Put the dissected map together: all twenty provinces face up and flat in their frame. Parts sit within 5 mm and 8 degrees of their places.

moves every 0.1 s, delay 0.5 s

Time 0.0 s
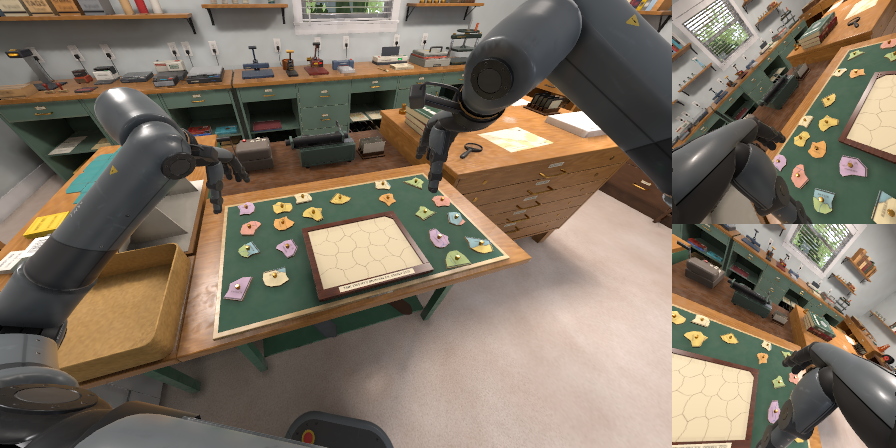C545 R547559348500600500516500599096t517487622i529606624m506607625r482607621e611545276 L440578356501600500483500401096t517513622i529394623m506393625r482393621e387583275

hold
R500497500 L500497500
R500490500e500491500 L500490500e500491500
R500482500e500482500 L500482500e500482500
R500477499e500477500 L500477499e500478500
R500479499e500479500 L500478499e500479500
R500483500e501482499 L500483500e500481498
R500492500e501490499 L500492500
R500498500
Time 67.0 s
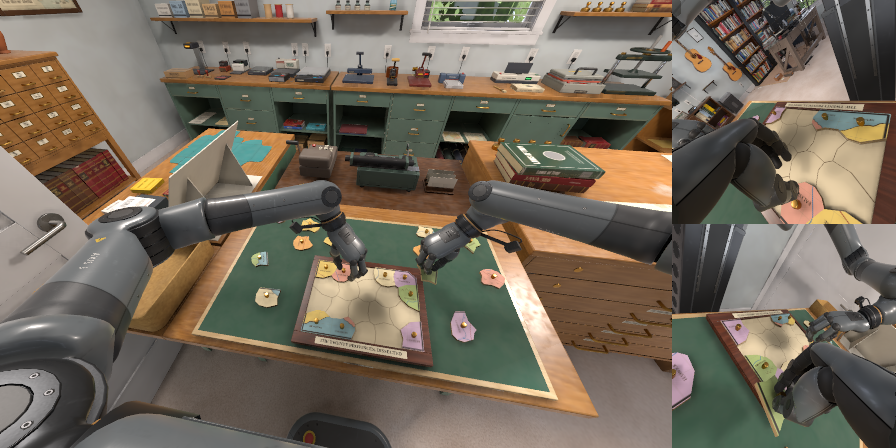C545 R565632337499600501404499471002t517537623i524556624m506554624r487542557e614548272 L505632335500600498422501562027t517475623i526431625m506431624r487460567e414569309

R462502505500455500500e445506522 L449508490500472501500
R463505505500457499500e446506516 L459512492501477501500
R468509505500462499500 L472514495501484500500
R475513504500470500500 L483514497500491500500
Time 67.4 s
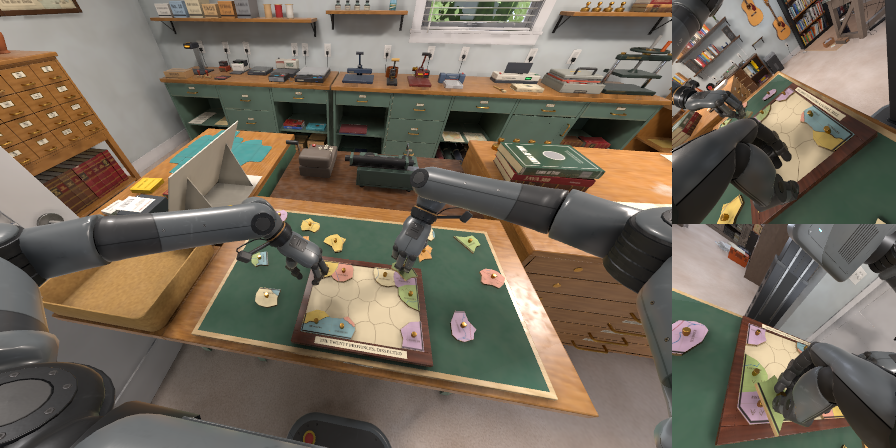C545 R548632340499600500445499416002t517537623i524556624m506554624r487542557e595552290 L479632330501600499401501515027t517475623i526431625m506431624r487460567e387556287

R483515503501480500500 L492510499500496501500
R490514502501488500500 L498506500
R496510500500494500500t500509497r500501499 L501502500500500500500
R500506500
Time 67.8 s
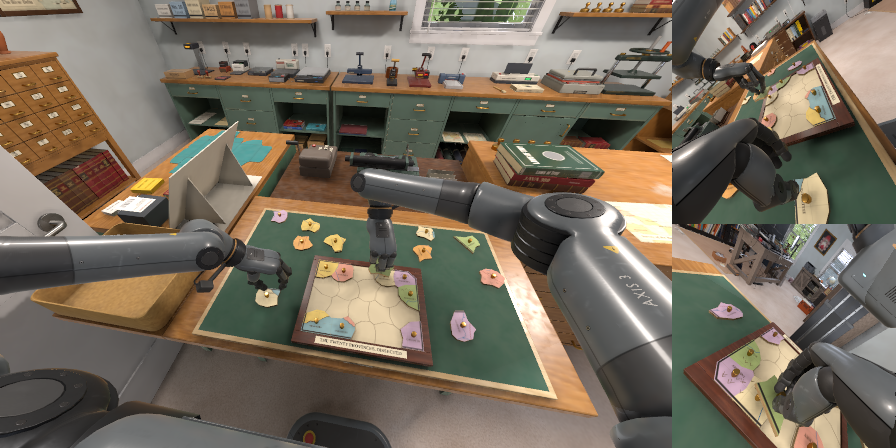C545 R531633343499600498509498400002t517537623i524556624m506554624r487542557e572555300 L457635327501600499404500473027t517475623i526431625m506431624r487460567e378541269

R500503500 L500499500500500500500
L500500500
hold
hold
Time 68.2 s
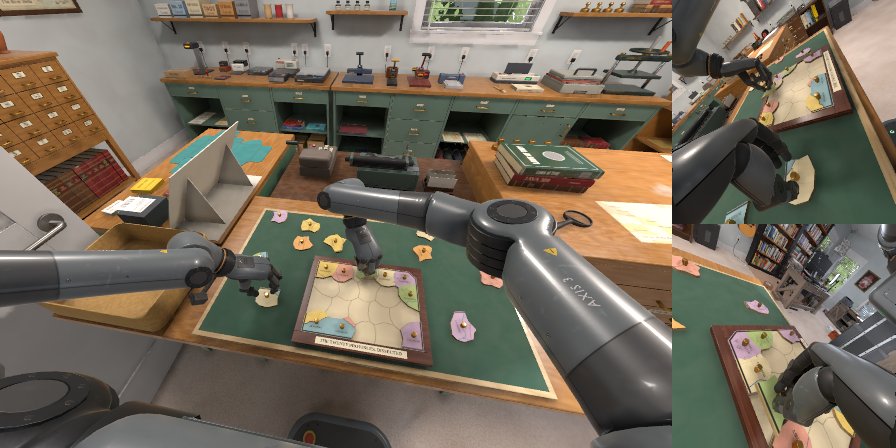C545 R523638344500600497541498409002t517537623i524556624m506554624r487542557e559560302 L452640326500600499406500465027t517475623i526431625m506431624r487460567e378541267

R499499499502502496500 L500504500t500498500i500503500m500502500
R497500499504503493500 L500509500t500496500i499506500m500504500
R497501500503502495500 L500512499m500504500
R498502500 L500512500t500496500i499506499m500504500
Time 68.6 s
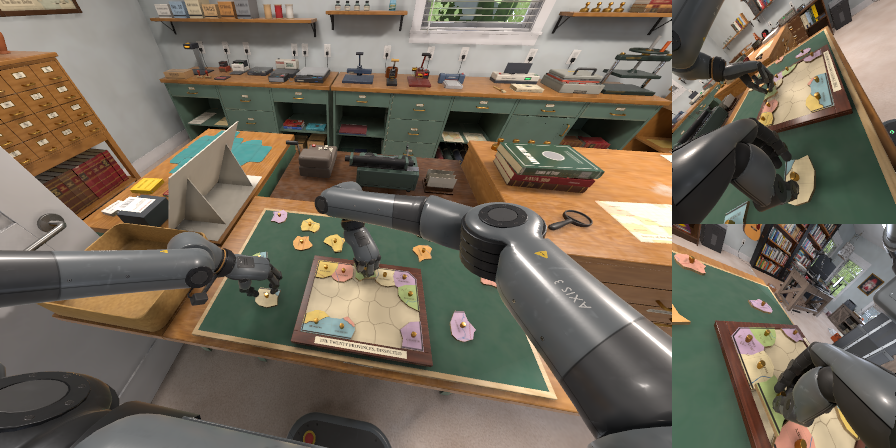C545 R523640344500600497543498410002t517537623i524556624m506554624r486543556e558561302 L452640326501600499407500464027t517475623i526431625m506431624r487460567e378541267

R499504500 L500509500t500497500i499506499m500504500
R499505500 L501505499t500497500i500505500m500504500
R498504500 Lt500497500m500504500
R496502501 L500500500t500496500i500504500m500504500
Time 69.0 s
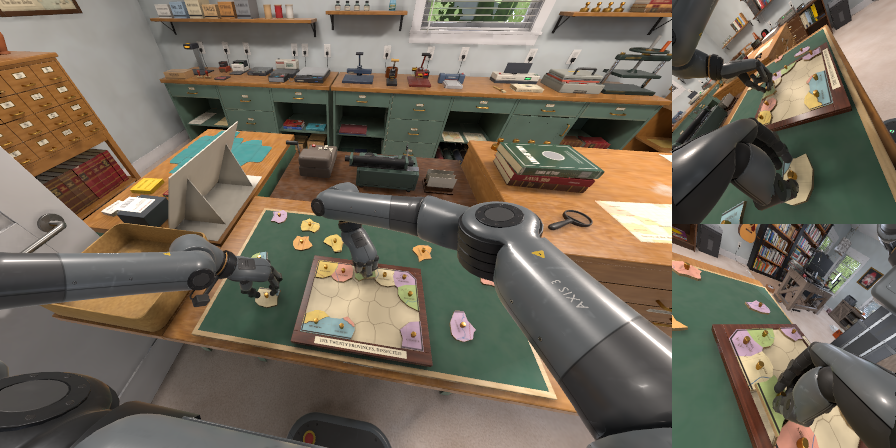C545 R522640344506600501540498408002t517537623i524556624m506554624r486543556e557561302 L452642326501600499406500465022t517473623i525435625m506434624r487460567e378542268

R497502501499500501500 Li500505500m500504500
R500502501497500503500 Lt500496500i500505500m500504500
R502502502496500505500 Lt500496500i500500499m500505500
R502502504497500505500 Lt500501500i500499499m500505500
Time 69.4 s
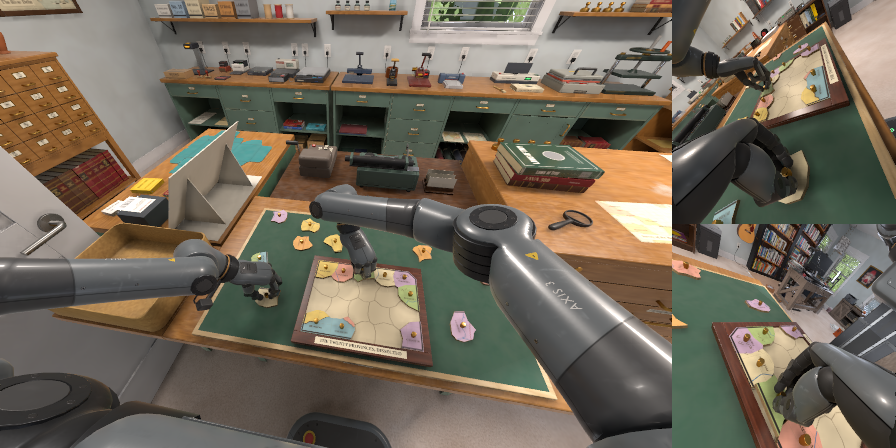C545 R522642344506600501540498408002t517537623i524556624m506554624r486543556e555562301 L452645326501600499407500465012t517469623i525441624m506439624r487460567e378545268

R502502504 Lt500498500i500502500m500500499
R501502502 Lt500494498i500505499m500501498r500500499
Lt500490497i499507499m500502498r500500497
Li500505498
